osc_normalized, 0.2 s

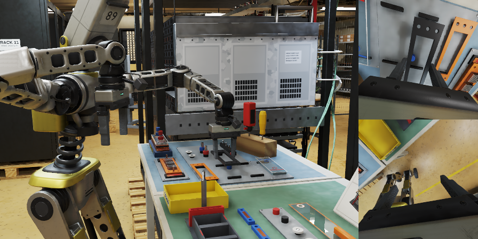R 273 -297 231, 0 0 -100, 0 -100 0, 110. L 516 169 57, 1 0 -100, -92 -39 -1, 57. Base. Camera 625 -1126 424, -21 96 -17, 98 21 -2

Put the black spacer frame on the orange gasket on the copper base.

[0.000, 0.000, 0.000, 0.000, 0.000, 0.000, -1.00, -0.354, 0.001, 0.002, 0.000, 0.000, 0.000, 0.15, 0.000, 0.000, 0.000]
